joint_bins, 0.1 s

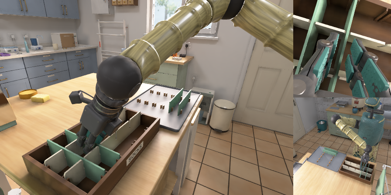R joints 122 10 64 106 85 62 91, 723 164 931, 49 5 -87, 11 -99 0, 24. Torso joints 511. Camera 401 371 1226, 50 -76 -41, -83 -56 3

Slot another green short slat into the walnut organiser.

131 129 130 127 132 130 125 55 128
